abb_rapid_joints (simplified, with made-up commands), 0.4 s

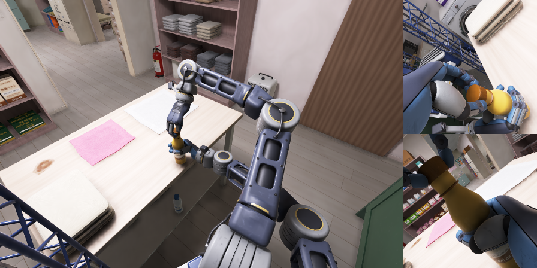R joints -44 104 90 63 -4 20 -10, 216 602 817, -96 27 -5, 27 96 -2, 7, tips 13 29 102, 18 52 102, 4 45 99, -11 52 100. L joints 33 72 -95 85 35 99 91, 243 592 910, 0 0 -100, 80 60 0, 22, tips 12 -21 104, 21 -56 105, 6 -55 105, -8 -34 51. Torso joints 401. Camera 98 76 1396, 32 65 -69, 90 -44 0
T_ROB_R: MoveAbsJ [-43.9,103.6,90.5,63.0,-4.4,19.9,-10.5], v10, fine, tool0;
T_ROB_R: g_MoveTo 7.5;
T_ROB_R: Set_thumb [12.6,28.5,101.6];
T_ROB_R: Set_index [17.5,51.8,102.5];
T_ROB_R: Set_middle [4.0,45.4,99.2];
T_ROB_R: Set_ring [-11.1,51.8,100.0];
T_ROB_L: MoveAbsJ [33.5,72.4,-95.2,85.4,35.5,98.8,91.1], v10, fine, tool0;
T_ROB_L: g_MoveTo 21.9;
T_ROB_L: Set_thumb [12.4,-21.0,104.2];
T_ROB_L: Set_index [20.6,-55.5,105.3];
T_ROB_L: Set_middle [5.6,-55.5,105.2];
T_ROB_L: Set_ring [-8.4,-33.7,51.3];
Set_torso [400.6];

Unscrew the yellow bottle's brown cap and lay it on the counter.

T_ROB_R: MoveAbsJ [-43.9,103.6,90.4,63.0,-4.5,19.8,-10.5], v10, fine, tool0;
T_ROB_R: g_MoveTo 0.0;
T_ROB_R: Set_thumb [16.0,57.6,88.5];
T_ROB_R: Set_index [17.1,36.6,97.6];
T_ROB_R: Set_middle [4.0,45.0,98.8];
T_ROB_R: Set_ring [-10.9,47.2,98.5];
T_ROB_L: MoveAbsJ [33.7,72.2,-95.4,84.9,35.4,99.6,91.6], v10, fine, tool0;
T_ROB_L: g_MoveTo 6.8;
T_ROB_L: Set_thumb [15.0,-47.6,94.4];
T_ROB_L: Set_index [18.1,-41.7,100.5];
T_ROB_L: Set_middle [5.0,-42.3,99.5];
T_ROB_L: Set_ring [-8.4,-33.6,49.6];
